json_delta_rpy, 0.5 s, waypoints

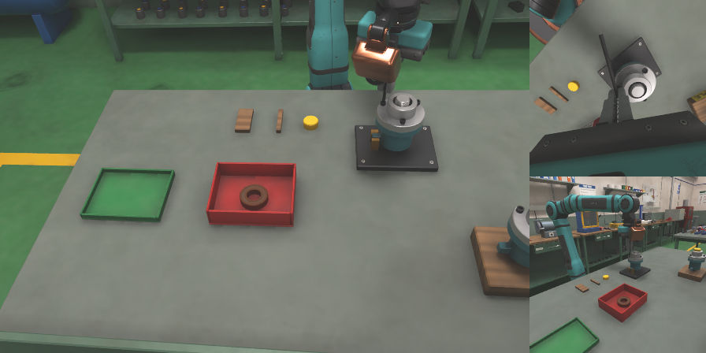R 456 119 144, 1 0 -100, 35 94 0, 4. Camera 1178 55 662, -67 -16 -73, -16 98 -7

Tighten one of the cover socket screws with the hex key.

{"arm": {"position": {"x": 1.4, "y": -4.5, "z": -0.2}, "rotation": {"roll": 0.0, "pitch": 0.2, "yaw": 68.8}, "grip": 0.00}}
